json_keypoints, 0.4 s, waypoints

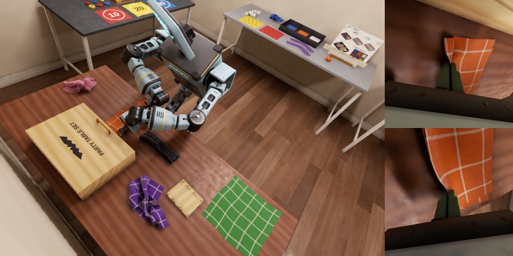R 452 25 21, 0 -41 -91, -1 -91 41, 2. L 632 29 21, 0 -41 -91, 0 -91 41, 2. Base. Camera 1074 667 1005, -57 -29 -76, -63 75 19
{"right": {"points": [451.5, 75.1, 130.0, 452.2, 35.5, 16.2, 452.0, 15.4, 25.4]}, "left": {"points": [631.3, 78.7, 130.4, 631.8, 19.1, 25.7, 631.8, 39.1, 16.6]}, "base": [0.0, 0.0, 0.000]}

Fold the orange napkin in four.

{"right": {"points": [451.7, 75.7, 130.9, 452.4, 34.7, 17.7, 452.1, 16.5, 26.0]}, "left": {"points": [631.6, 79.3, 131.8, 631.9, 19.5, 27.3, 631.9, 37.7, 18.8]}, "base": [0.0, -0.4, 0.000]}
